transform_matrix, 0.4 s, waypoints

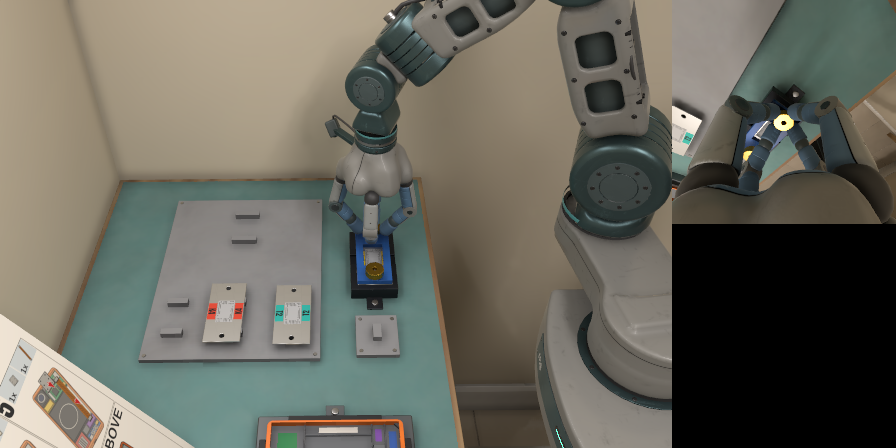R 375 -281 52, 0 0 -100, -99 11 0, 21, tips 0 -20 156, 20 0 156, 0 19 156, -20 0 156. Base. Camera 429 483 761, 0 -74 -68, -100 0 -1
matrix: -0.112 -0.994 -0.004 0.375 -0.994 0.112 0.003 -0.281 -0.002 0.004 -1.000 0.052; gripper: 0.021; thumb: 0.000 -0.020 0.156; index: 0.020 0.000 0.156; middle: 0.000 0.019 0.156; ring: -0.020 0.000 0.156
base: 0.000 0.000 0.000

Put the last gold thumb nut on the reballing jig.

matrix: -0.054 -0.999 -0.004 0.375 -0.999 0.054 0.002 -0.280 -0.002 0.004 -1.000 0.051; gripper: 0.028; thumb: 0.000 -0.024 0.156; index: 0.023 0.000 0.157; middle: 0.000 0.024 0.156; ring: -0.023 0.000 0.157
